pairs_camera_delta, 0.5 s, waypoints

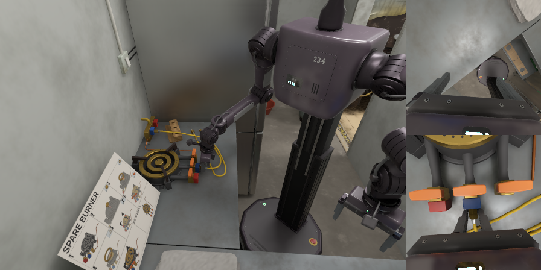R 2 163 1212, -13 76 63, 9 -63 77, 25. L 418 254 635, 6 78 63, -65 -45 61, 110. Base. Camera 915, -5 -78 -62

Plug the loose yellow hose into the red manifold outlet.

R: position x=+3 y=-9 z=-8 rotation rx=+0.1 ry=-0.1 rz=+0.4 grip=+13 | L: position x=+1 y=+0 z=+0 | base forward=+0 left=+0 turn_left=+0.0
